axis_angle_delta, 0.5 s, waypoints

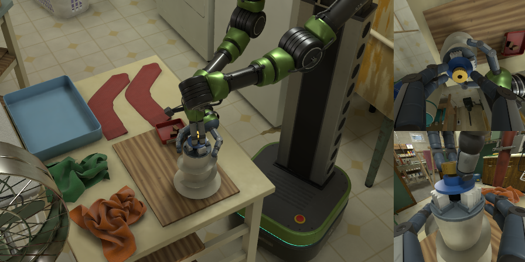R 622 -67 155, 90 40 -17, 41 -91 0, 95, tips 0 -57 145, 12 55 146, -12 55 146. L 628 -65 228, -4 3 -100, -67 -74 0, 40, tips 0 29 146, 12 -28 147, -12 -28 146. Base. Camera 1493 619 1309, -56 -44 -70, -62 79 0

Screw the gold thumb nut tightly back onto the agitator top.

right position: -2.2 -1.0 0.9; rotation: -0.38 0.92 0.13 2.5; gripper: 12.0; thumb: 0.0 -1.2 0.0; index: 0.0 1.3 0.0; middle: 0.0 1.3 0.0
left position: -1.9 2.8 4.6; rotation: -0.58 -0.75 0.31 14.6; gripper: 7.0; thumb: 0.0 1.5 0.0; index: 0.0 -1.5 0.0; middle: 0.0 -1.5 0.0
base: 0.0 0.0 0.0
